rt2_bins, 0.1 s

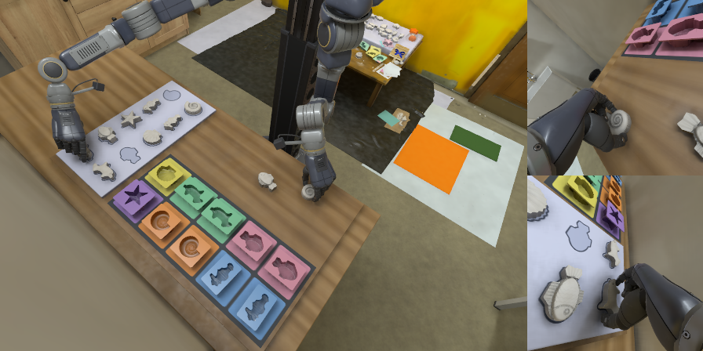R 725 -258 39, 23 -10 -97, 41 91 0, 41, tips 15 8 124, 15 85 126, 6 43 74, -10 41 66, -22 39 59. L 366 376 30, 0 0 -100, -47 -88 0, 28, tips 15 -17 124, 15 -76 126, 6 -44 73, -10 -40 64, -21 -39 58. Base. Camera 819 495 783, -45 -29 -84, -62 78 6

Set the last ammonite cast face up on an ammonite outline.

0 128 128 128 128 128 128 147 128 128 128 128 128 128 128 128 128 128 128 128 128 128 128 128 128 128 128 128 128 222 128 128 128 128 128 128 128 128 127 128 128 126 128 128 128 128 128 128
